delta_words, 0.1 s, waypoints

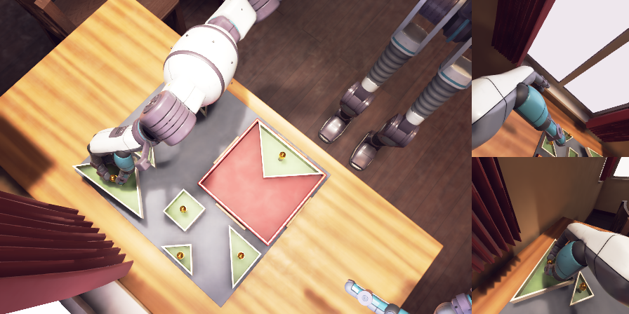R -281 861 172, -18 87 -46, -93 0 37, 2, tips 21 42 153, 25 74 154, 9 55 79. L 190 663 -127, -88 42 24, 14 -26 96, 119, tips 21 14 152, 30 -130 154, 6 -130 154. Camera 977, 1 97 25, 100 -1 0

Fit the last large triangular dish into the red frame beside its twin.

R right 65 up 31 near 9 ccw 12 close 2t502510497i501491497m500500499 L right 0i500500500m500500500
